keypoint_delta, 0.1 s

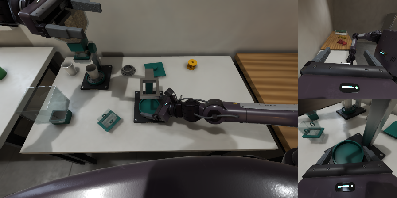R 3 541 311, -74 53 41, 49 1 87, 99. L -145 163 332, 99 7 -11, -11 0 -99, 110. Base. Camera 588, 0 84 54, 100 0 0

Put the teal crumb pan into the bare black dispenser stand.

R501508500502499504497499496 L500500500 B500500500
